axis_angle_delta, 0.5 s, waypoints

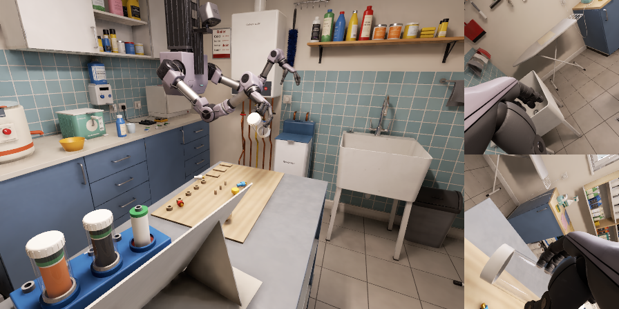R 648 -345 279, -6 -48 -88, 99 -14 0, 51, tips 15 14 124, 23 80 125, 5 80 125, -12 42 56, -28 39 51. L 592 425 424, 0 0 -100, -100 0 0, 96, tips 15 12 123, 26 -105 124, 5 -106 125, -16 -106 122, -40 -102 103. Base. Camera 1001 -1348 496, -41 85 -33, 90 44 1

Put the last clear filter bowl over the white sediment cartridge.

right position: 0.0 0.1 0.0; rotation: -0.47 0.04 0.88 7.1; gripper: 3.6; thumb: 0.3 3.3 -0.8; index: -0.1 -1.7 -0.3; middle: 0.0 -1.6 -0.5; ring: 0.0 -0.1 0.0; little: 0.0 0.0 0.0
left thumb: 0.0 0.0 0.0
base: 0.0 0.1 0.0
